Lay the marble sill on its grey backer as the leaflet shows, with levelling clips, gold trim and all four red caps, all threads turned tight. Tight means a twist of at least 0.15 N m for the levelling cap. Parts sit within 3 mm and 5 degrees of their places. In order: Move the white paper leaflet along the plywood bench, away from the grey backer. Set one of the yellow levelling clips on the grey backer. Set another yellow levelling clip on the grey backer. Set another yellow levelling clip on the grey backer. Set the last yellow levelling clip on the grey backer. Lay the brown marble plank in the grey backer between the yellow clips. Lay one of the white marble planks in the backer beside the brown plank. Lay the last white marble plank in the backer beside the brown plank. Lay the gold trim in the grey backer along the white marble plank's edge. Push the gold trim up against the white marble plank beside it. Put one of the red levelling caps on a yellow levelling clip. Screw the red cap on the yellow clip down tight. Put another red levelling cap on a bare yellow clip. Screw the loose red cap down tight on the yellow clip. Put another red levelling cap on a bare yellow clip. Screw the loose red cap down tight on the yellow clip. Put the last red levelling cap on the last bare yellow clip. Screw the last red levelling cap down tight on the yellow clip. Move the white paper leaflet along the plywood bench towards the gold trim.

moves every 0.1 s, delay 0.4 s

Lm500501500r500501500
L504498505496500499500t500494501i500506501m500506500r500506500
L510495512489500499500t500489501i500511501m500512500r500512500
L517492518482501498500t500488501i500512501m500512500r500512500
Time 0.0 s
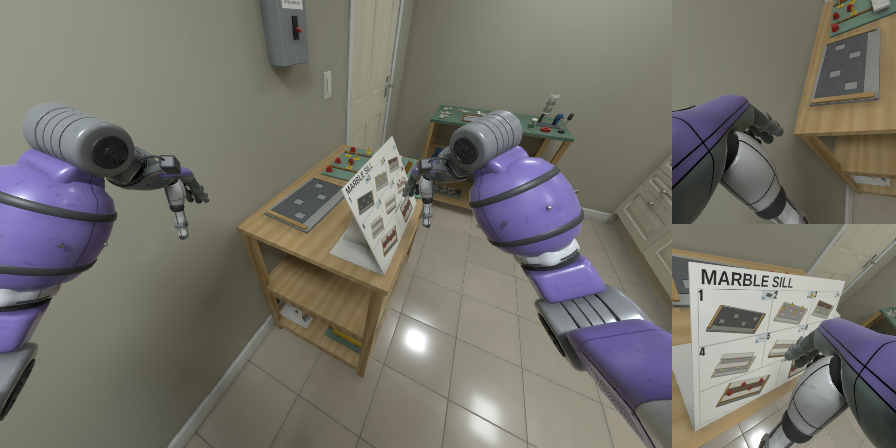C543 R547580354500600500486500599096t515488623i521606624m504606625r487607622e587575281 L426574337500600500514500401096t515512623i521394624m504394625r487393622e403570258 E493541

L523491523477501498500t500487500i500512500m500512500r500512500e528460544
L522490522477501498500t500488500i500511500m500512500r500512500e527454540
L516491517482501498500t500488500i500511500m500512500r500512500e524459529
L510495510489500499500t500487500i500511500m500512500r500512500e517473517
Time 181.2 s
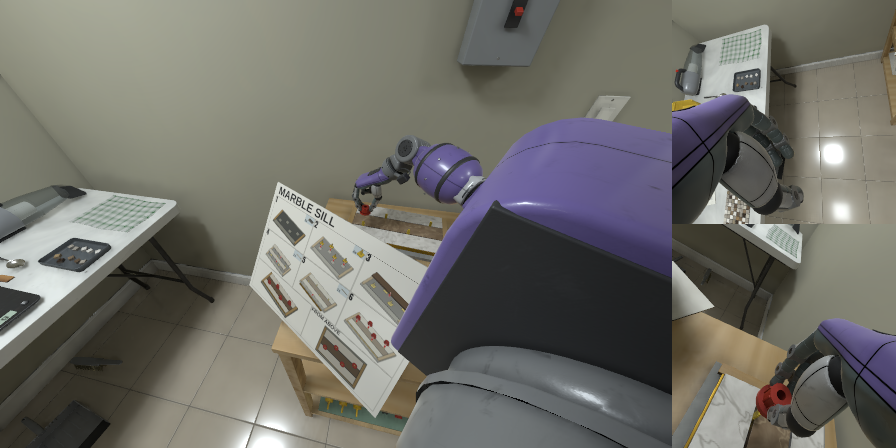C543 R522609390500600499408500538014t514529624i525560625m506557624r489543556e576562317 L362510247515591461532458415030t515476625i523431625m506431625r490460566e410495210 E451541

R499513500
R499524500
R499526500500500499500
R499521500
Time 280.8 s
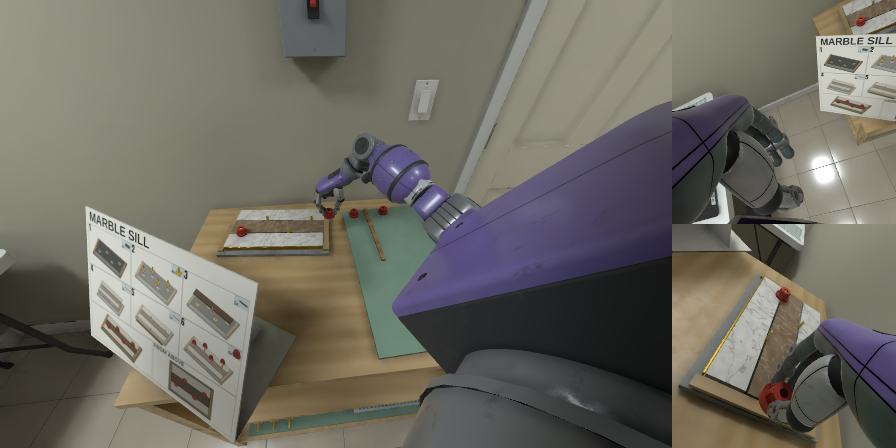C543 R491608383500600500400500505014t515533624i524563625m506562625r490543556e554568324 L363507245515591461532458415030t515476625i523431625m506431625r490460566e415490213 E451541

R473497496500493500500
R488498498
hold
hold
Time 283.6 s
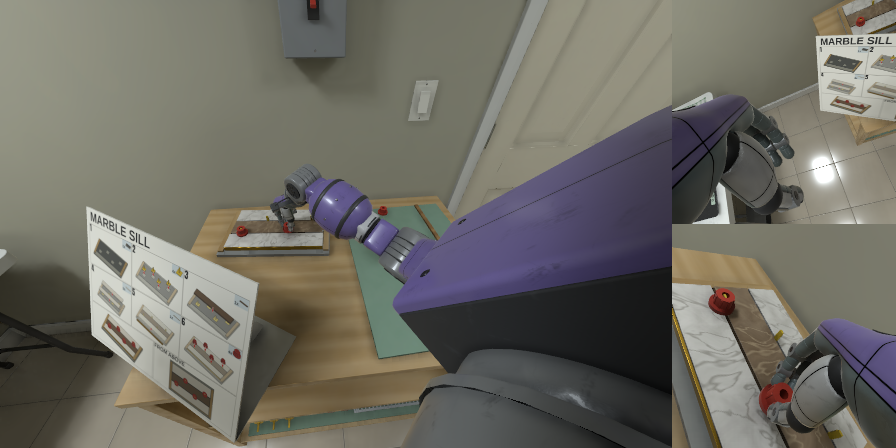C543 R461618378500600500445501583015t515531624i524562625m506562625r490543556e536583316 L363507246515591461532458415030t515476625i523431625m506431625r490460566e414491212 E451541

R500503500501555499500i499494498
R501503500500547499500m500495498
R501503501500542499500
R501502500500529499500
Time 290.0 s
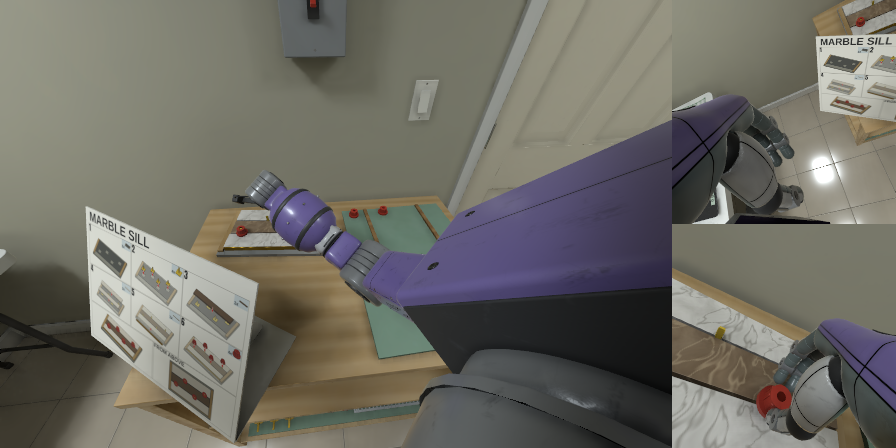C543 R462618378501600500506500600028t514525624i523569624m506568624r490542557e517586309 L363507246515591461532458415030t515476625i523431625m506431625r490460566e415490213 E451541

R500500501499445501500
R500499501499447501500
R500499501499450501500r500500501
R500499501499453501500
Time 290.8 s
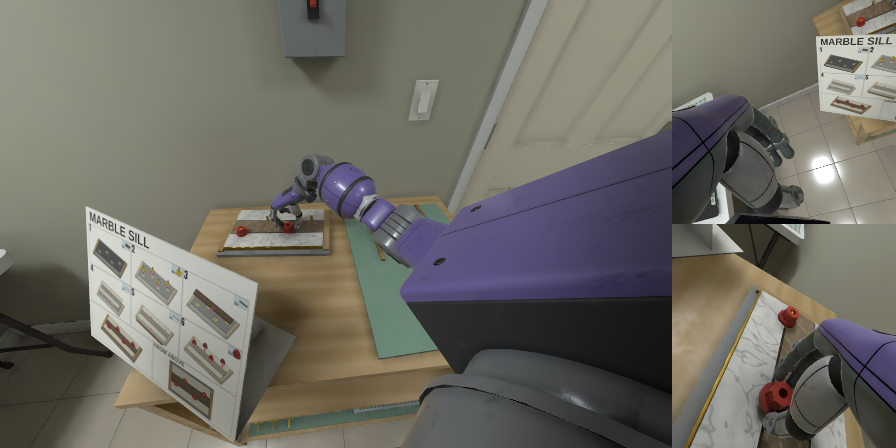C543 R462618378502600500400502504035t515522624i524572625m506572625r490540566e533574322 L363507246515591461532458415030t515476625i523431625m506431625r490460566e415490213 E451541

R500500501
hold
hold
hold
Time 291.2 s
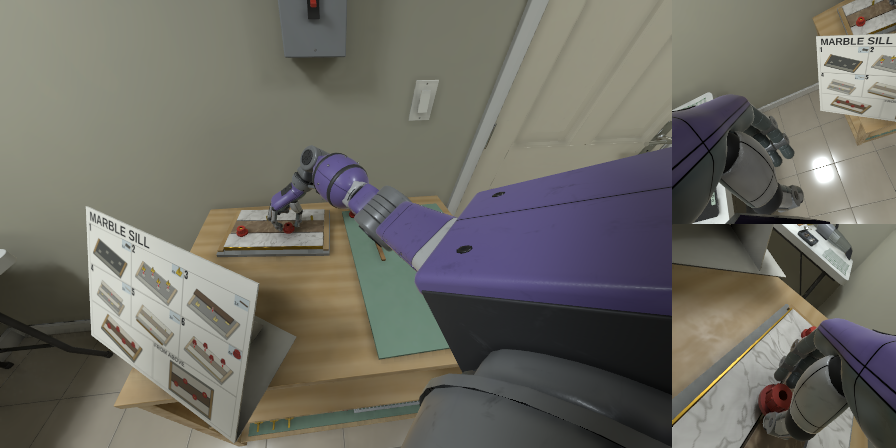C543 R462618378501600500403501477035t515522624i523572625m506572625r490540566e524567326 L363507246515591461532458415030t515476625i523431625m506431625r490460566e415490213 E451541

R501501500500501500500t500503500i500498500m500498500
R501502500500502501500t500508500i500492500m500492500
R500502500500504501500t500506500i500494500m500494500
R500501499500507500500t500506499i500497499m500498499r500500499
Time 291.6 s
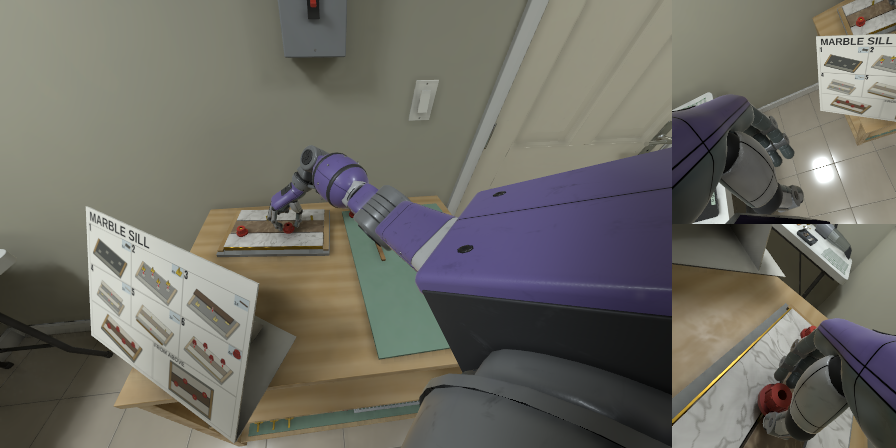C543 R462618378501600500402501478035t515522625i523572625m506572625r490540566e524566326 L363507246515591461532458415030t515476625i523431625m506431625r490460566e415490213 E451541

R500501500500512500500t500501500i500498500m500498500r500499500
R500501500500518500500t500504500i500496500m500496500
R501501500500532500500t500498500r500500501
R501501500500545500500i500499500m500496500e528526484
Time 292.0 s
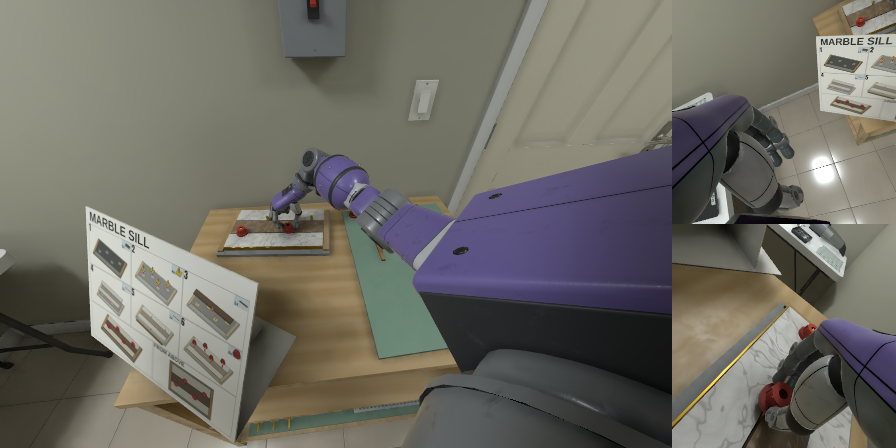C543 R462618378500600500402500482023t515528625i524565625m506566625r490540566e525568325 L363507246515591461532458415030t515476625i523431625m506431625r490460566e415490213 E451541

R500502500500552500500t500506498i500498499m500498499r500501499e514530478
R500502500500555500500t501512497i499496498m500496498r500500497 Le498501498
R501502500500557499500t501516496i499494498m500495497
R500501500500559499500t501513497i499493498m499494498r500500497
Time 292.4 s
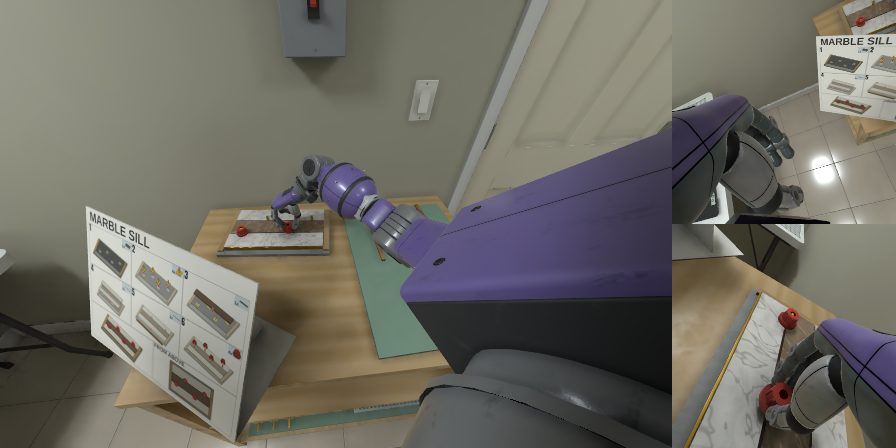C543 R462618378500600500402500520020t515528624i524563626m506564625r490540566e533574322 L363507246515591461532458415030t515476625i523431625m506431625r490460566e415490213 E451541

R500501501500560500500r500500497
R501501501500560500500r500500497
R501501501500560499500r500500497
R500501500500560499500t501513496r500500497
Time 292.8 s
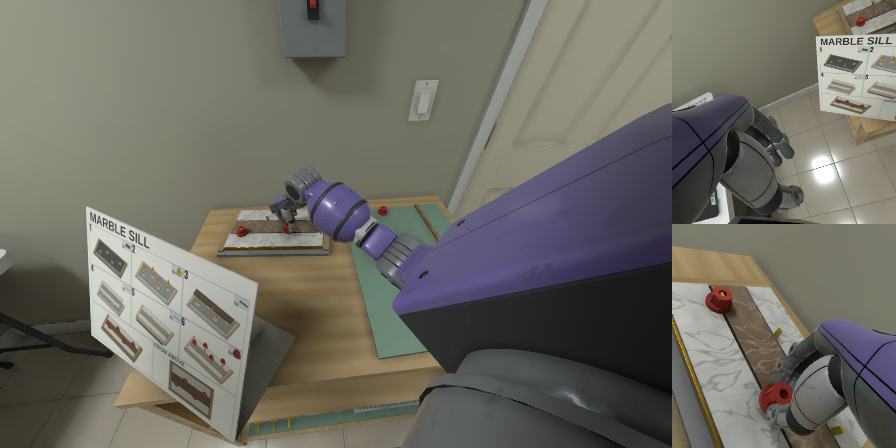C543 R462619378500600499448500585018t515531624i524564625m507563625r490540564e535585314 L363507246515591461532458415030t515476625i523431625m506431625r490460566e415490213 E451541

R500501500500552499500
R500501500500545499500r500501497
R501501500500539499500
R501501500500523499500
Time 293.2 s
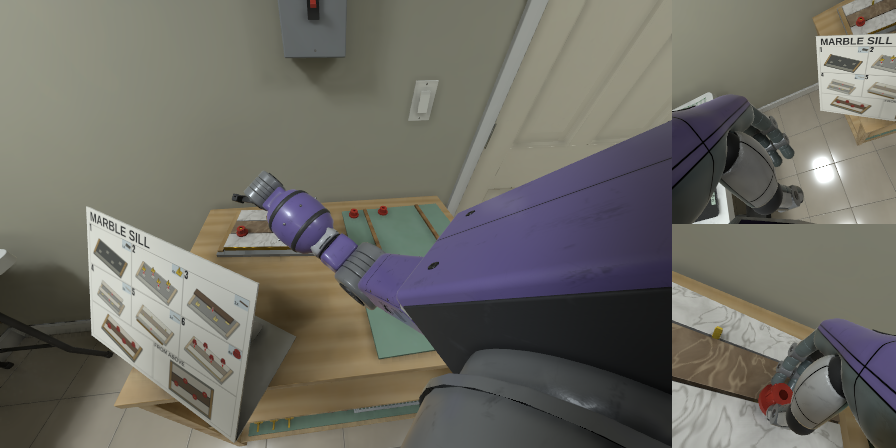C543 R462619378499600499523501597017t515530624i524562625m506562625r490540560e515586308 L363507246515591461532458415030t515476625i523431625m506431625r490460566e414490213 E451541

R501501500500509499500r500501499
hold
hold
R501499500500497500500t501510498i499496499m500496499r500501500
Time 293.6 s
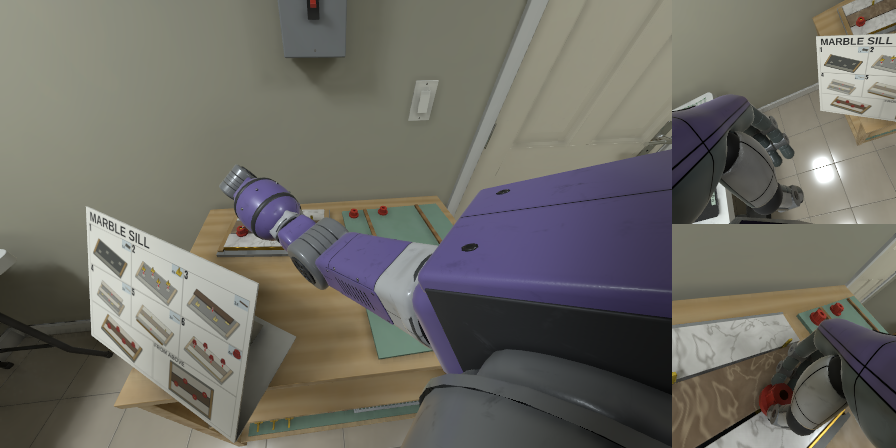C543 R462619378499600500583501556017t515530624i524562625m506563625r490541557e496572309 L363507246515591461532458415030t515476625i523431625m506431625r490460566e415490213 E451541

R501498500500493500500t500503499i500499499m500499499r500501500
R501498501500482500500t500499500i500501500m500501500r500499500e521524498
R501498501500468500500t500499500i500501500r500499500 Le501500501
R501499500500455500500t499499500i500502500m500502500
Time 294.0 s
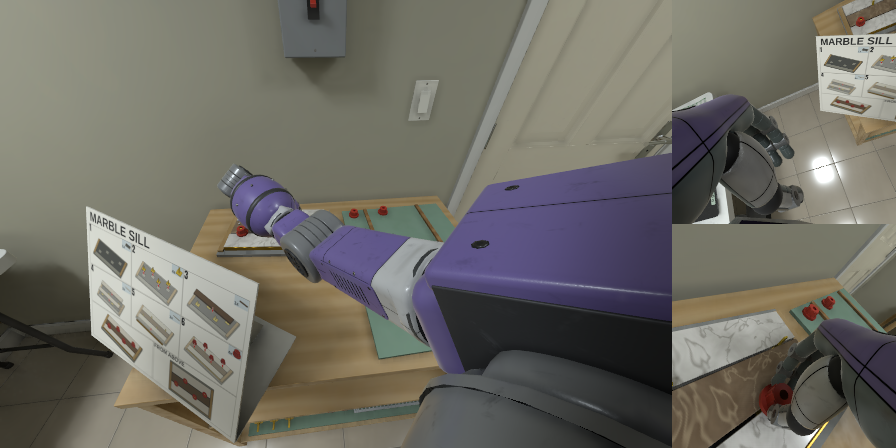C543 R462619378500600500584500554017t515530624i524562625m506563625r490542556e493568310 L363507246515591461532458415030t515476625i523431625m506431625r490460566e414490212 E451541

R500500499500447500500t499499499i500503500m500503500
R500501499500444500500t499496499i500507500m500506500r500500502
R500500500500443500500t500495500i500507501m500507501r500499505e554511507
R500499500500443501500r500499507
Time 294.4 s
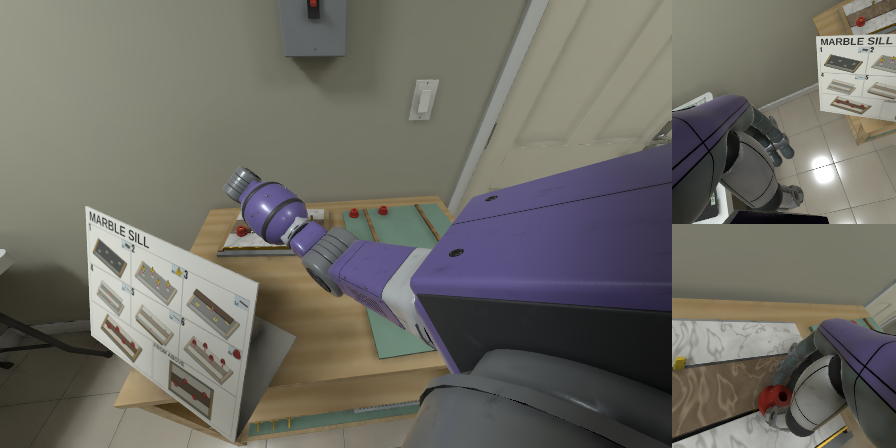C543 R462618378500600500568500573020t516527624i524562625m506563625r490542556e501577309 L363507246515591461532458415030t515476625i523431625m506431625r490460566e415490213 E451541

R500499499499443501500i500503500
R499500499499444501500m501501500r500499505
R500500500500444501500
R500499500500444501500r500500502
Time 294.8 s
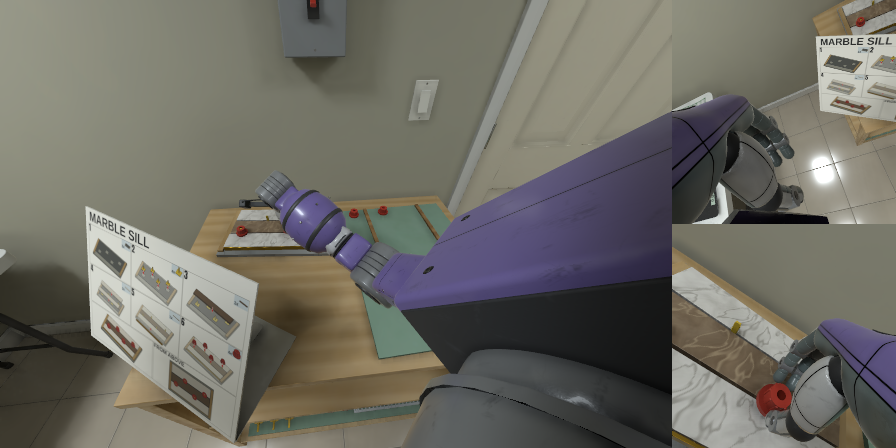C543 R462618378501600500484500599032t514523624i524570625m506570625r490541559e522587309 L363507246515591461532458415030t515476625i523431625m506431625r490460566e415490213 E451541

R500498501500446501500
R500499501500449502500
R499499501499452501500
R499499500500463501500
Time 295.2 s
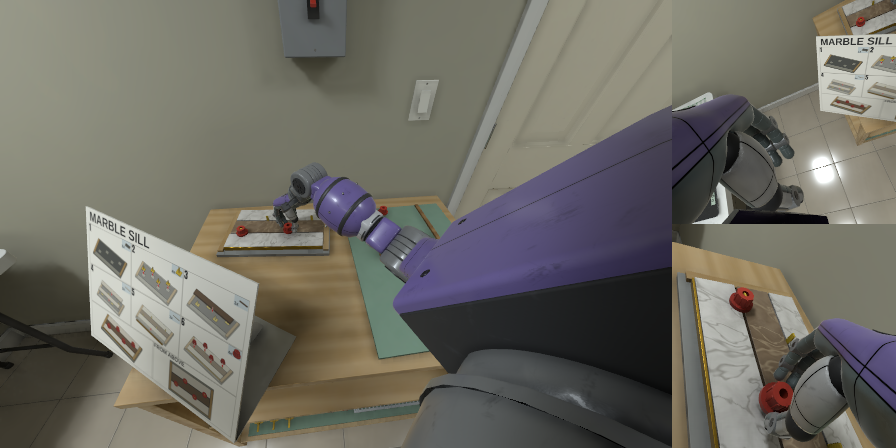C543 R462618378502600500417501556035t515522624i524572625m506572626r490540565e537582316 L363507246515591461532458415030t515476625i523431625m506431625r490460566e415490213 E451541

R499498499500481501500
hold
hold
hold
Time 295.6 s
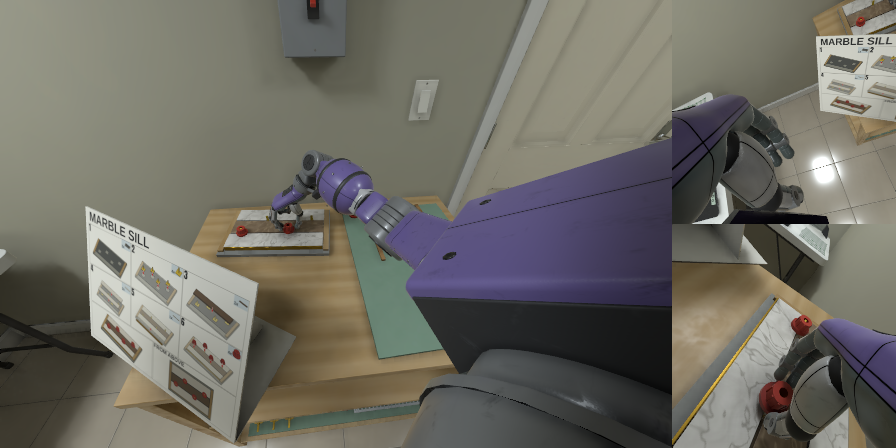C543 R462618378500600500401500486035t515522624i524572625m507572626r490540566e529571324 L363507246515591461532458415030t515476625i523431625m506431625r490460566e415490213 E451541

R500502501500501500500t500505500i500495500m500494499
R500502501500502500500t500511500i500490500m500488499
R500502501500504500500t500508500i500492500m500492500
R500501500501507500500t501504499i499499500m500498500
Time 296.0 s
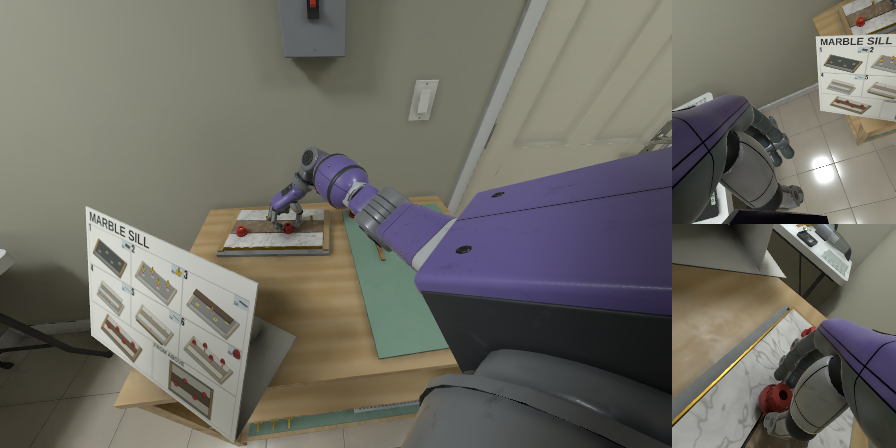C543 R462618378500600500403500477035t515522624i524572625m507572626r490540566e524567325 L363507246515591461532458415030t515476625i523431625m506431625r490460566e415490213 E451541

R500501500500512500500t501508498i499498499m499498499r500500497
R500501500500519500500t501511497i499496499m499495498
R500501501500532500500r500500497
R500501500500545500500t502511497i499494499m500494498r500500497e527527483
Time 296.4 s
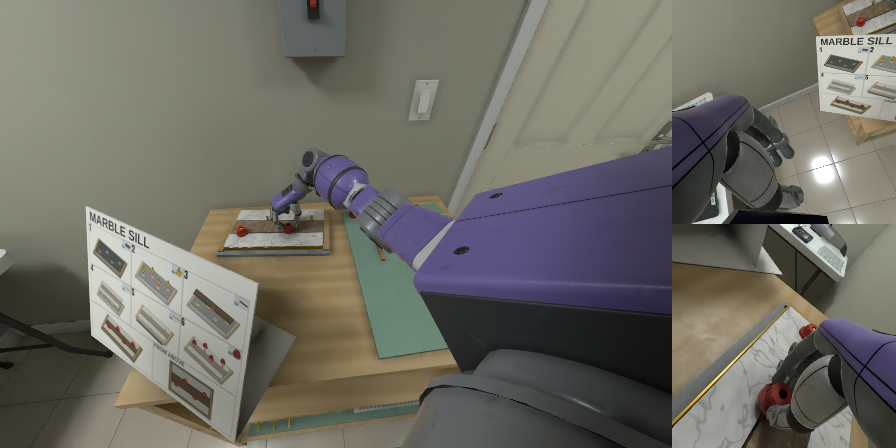C543 R462618378500600500402500482019t515529624i524564625m507563625r490540566e525567325 L363507246515591461532458415030t515476625i523431625m506431625r490460566e415490213 E451541

R500501499500552500500t502512497i499494498e514531477 Le499501498
R500501500500555500500i499493498m500494498r500500497
R499501500500557500500r500501497
R499501501501559500500
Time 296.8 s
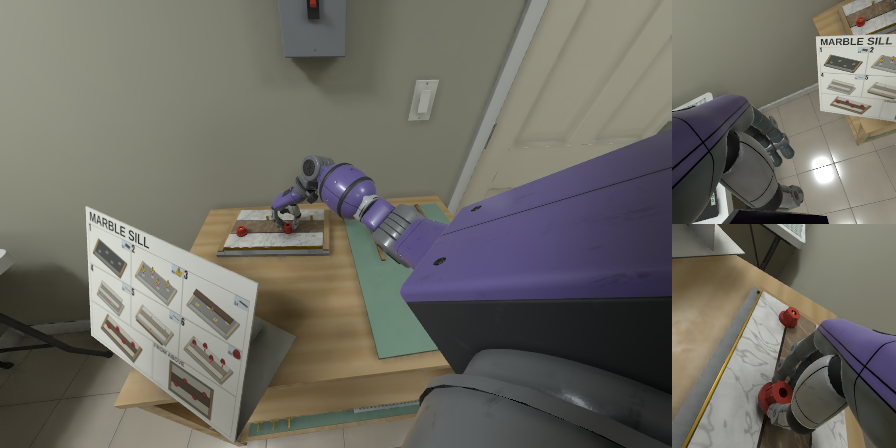C543 R462619378501600500402501520017t514531624i524564625m506562625r490540562e533574322 L363507246515591461532458415030t515476625i523431625m506431625r490460566e415490213 E451541

R500501501501561500500
R500501501501559500500t502513496r500501498
R499501501500560499500
R499501501500559499500
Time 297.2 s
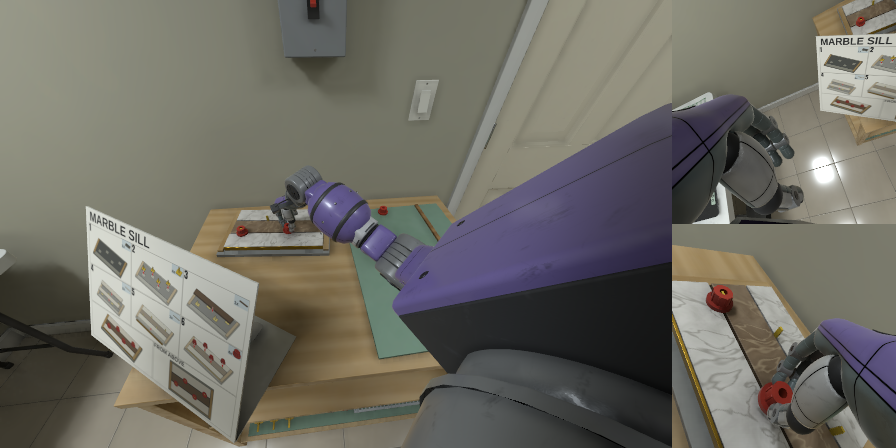C543 R462619378500600499448500585016t515531624i524564625m506561625r490541559e534585314 L363507246515591461532458415030t515476625i523431625m506431625r490460566e415490213 E451541

R500501501500552499500
R500501501500546499500i499497499m500497499r500501499e457463508
R500501501500539498500
R500501501500525498500
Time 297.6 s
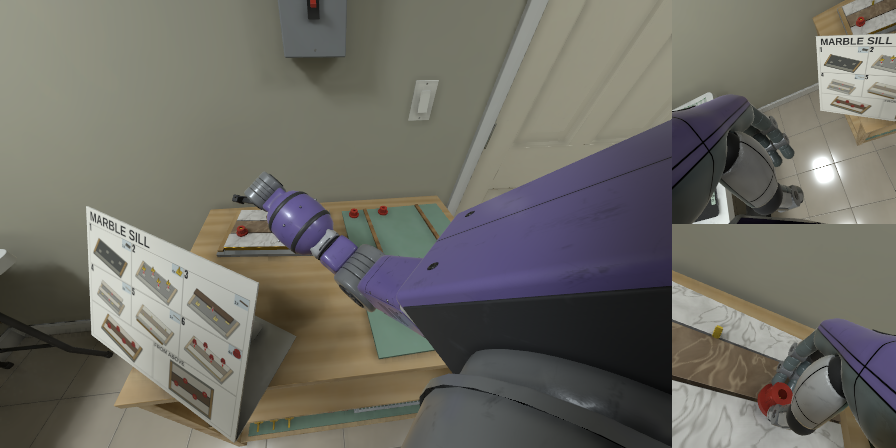C543 R462619378499600500532501595016t514530624i524562625m506561624r490542557e515587308 L363507246515591461532458415030t515476625i523431625m506431625r490460566e415490213 E451541

R500500501500509499500
R501500501
hold
Rt504512497
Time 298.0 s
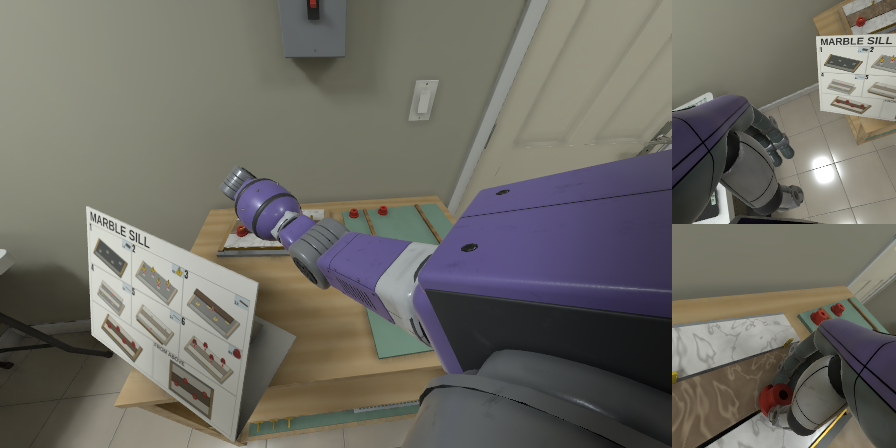C543 R462619378500600501582500557016t513530624i523562625m506561625r490543556e496572309 L363507246515591461532458415030t515476625i523431625m506431625r490460566e415490213 E451541

R501499501499498499500t501505499i500499500m500499500
R501498501498495499500t500499500i500501500m500501500
R501498501499484500500t500499500i500501500m500501500
R500499501499470500500t500499500i500502500m500502500
R500500500499457500500t500499500i500503500m500503500
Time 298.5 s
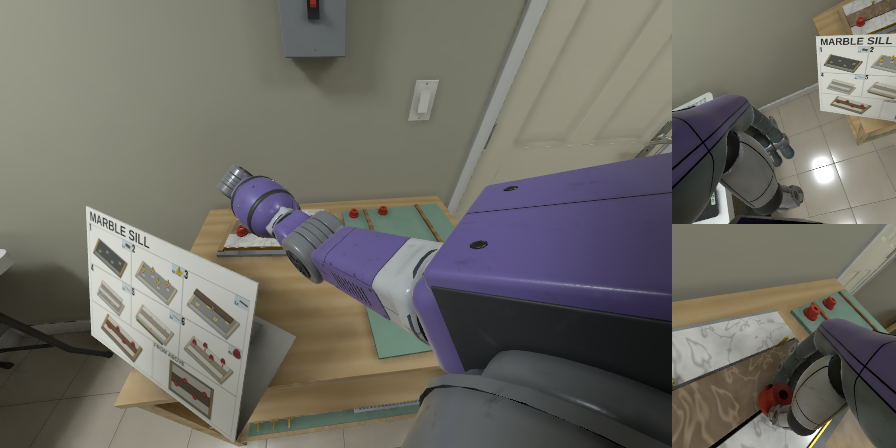C543 R462619378500600501584500554017t513530624i523562625m506561625r490543555e494569310 L363507246515591461532458415030t515476625i523431625m506431625r490460566e415490213 E451541

R500500500500448500500t500496500i500506500m500506500r500499501
R501500499500444500500t501494500i500506500m500508500r500498505e555525501
R500500499499443500500t502494499
R500500500499443501500t502497500i500503500r500499505
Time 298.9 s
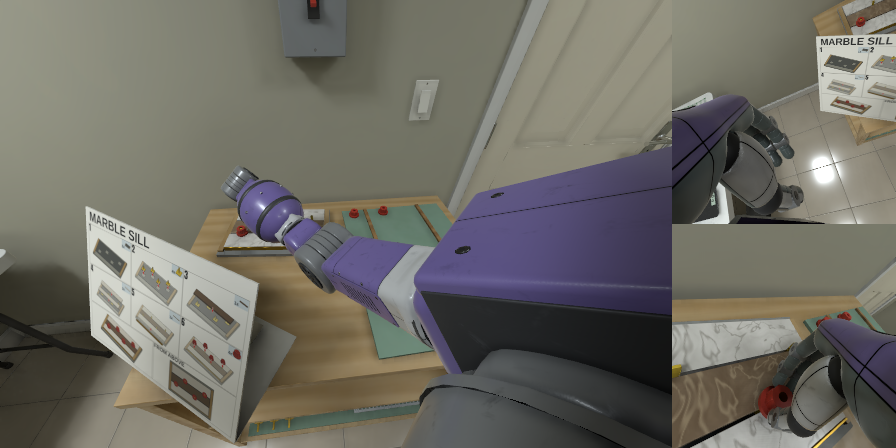C543 R462618378500600500569500572021t513527624i523564625m506563625r490543555e500576308 L363507246515591461532458415030t515476625i523431625m506431625r490460566e415490213 E451541

R500500500499444501500t501500500r500499506
R500500500499444501500
R500499501499444501500
R500499501499444501500
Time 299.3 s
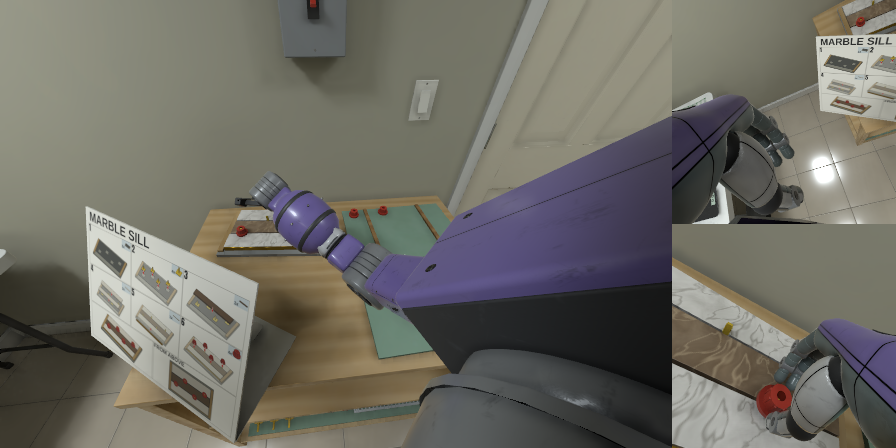C543 R462619378501600500497500600033t514522624i523570625m506571625r490541559e521587309 L363507246515591461532458415030t515476625i523431625m506431625r490460566e415490213 E451541

R500499501499446502500r500500501
R500499502499448502500
R500499502499453501500
R499499500499464501500
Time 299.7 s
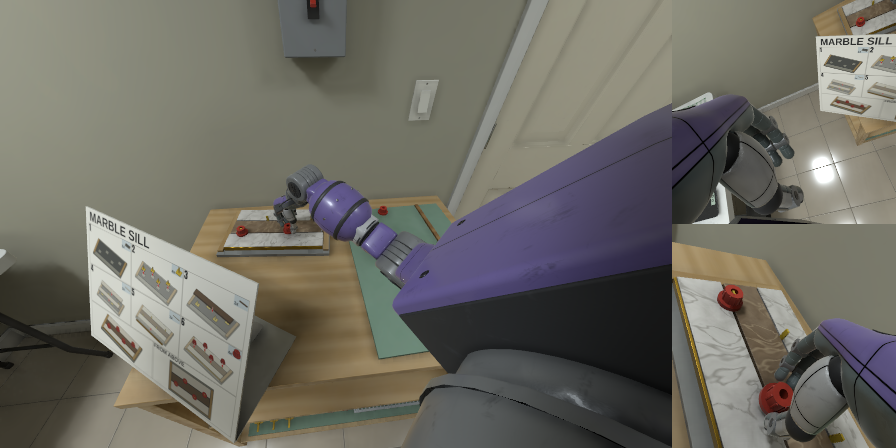C543 R462619378502600500424501565035t515522624i523572625m506572625r490540565e535583315 L363507246515591461532458415030t515476625i523431625m506431625r490460566e415490213 E451541

R499498499500481501500
R500499499500494500500
hold
R500500501
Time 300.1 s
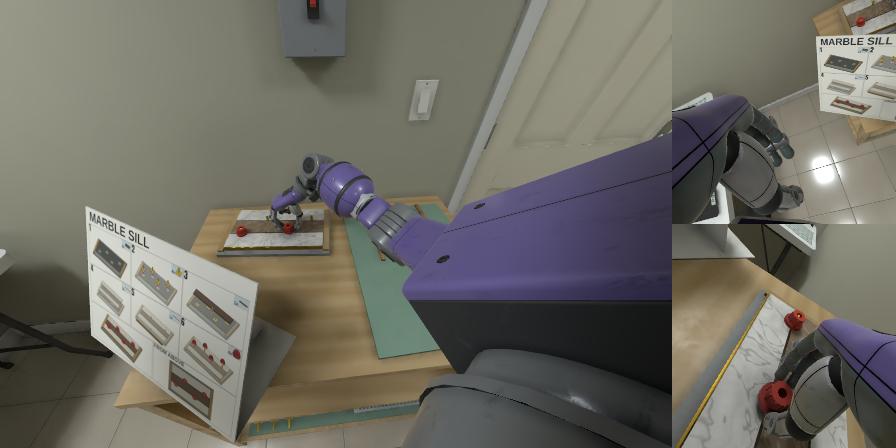C543 R462619378501600500400501495035t515522624i523572625m506572625r490540566e528572323 L363507246515591461532458415030t515476625i523431625m506431625r490460566e415490213 E451541

hold
hold
hold
R500501500500501500500t500502500m500498500
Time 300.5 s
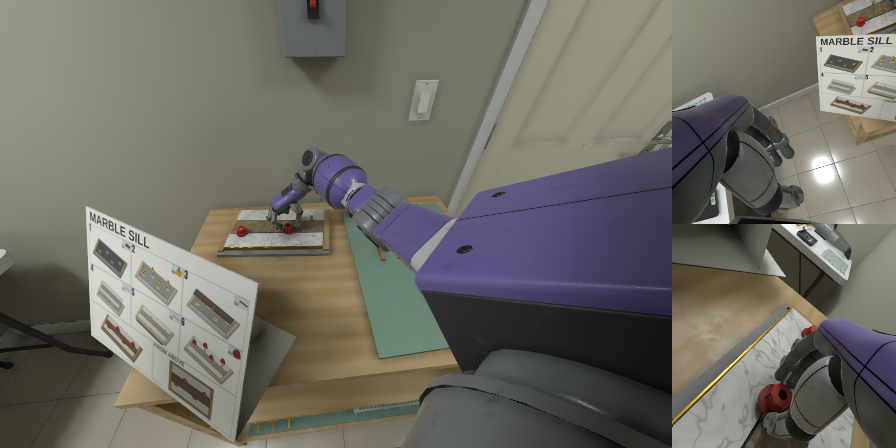C543 R462618378500600500403500478035t515522624i523572625m506572625r490540566e523567325 L363507246515591461532458415030t515476625i523431625m506431625r490460566e415490213 E451541

R500502499501503500500t500507500i500494500m500493500
R500501499501505500500t500511500i500490500m500489500
R501501500500507500500i500490500m500495500
R501500501500511500500t500504500i500497500m500501500
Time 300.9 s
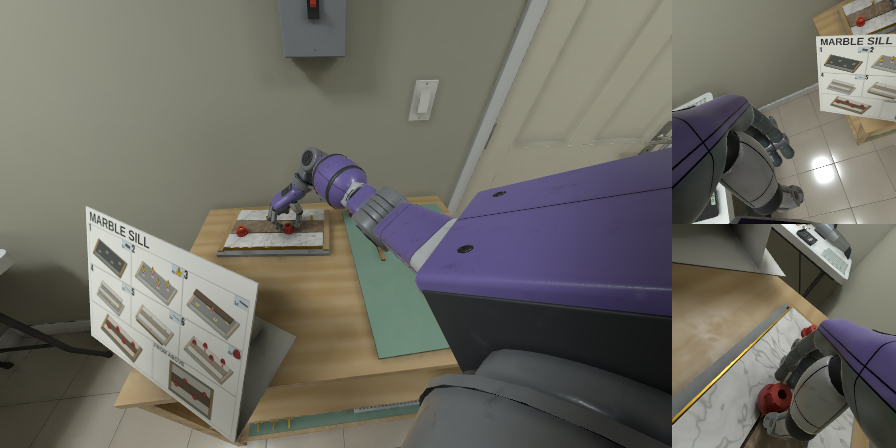C543 R462618378500600500402500478035t515522624i523572625m506572625r490540566e523567325 L363507246515591461532458415030t515476625i523431625m506431625r490460566e415490213 E451541

R500501500500518500500t501501499i500501500m500498499
R500502500500532500500t501506498i500498499m500495499r500500498
R500502500500545500500r500500497
R500501499500552501500t501507498i499496499
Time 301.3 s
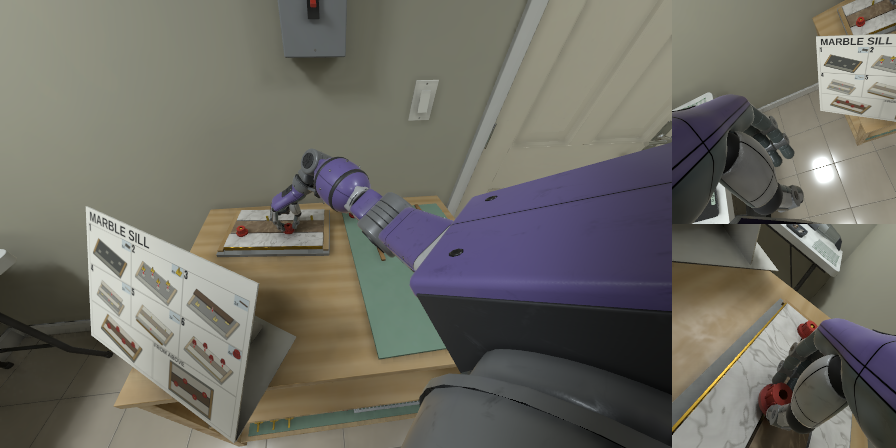C543 R462619378500600500401500487019t515530625i524564625m506564625r490540566e526569324 L363507246515591461532458415030t515476625i523431625m506431625r490460566e415490213 E451541

R500501499500553501500t502509498i499495499m500496499r500500497
R499501499500556500500t502511497i499494498m500495498r500500497e488522481
R499501500500559500500t502512497 Le499501499
R499501500500560500500r500500497
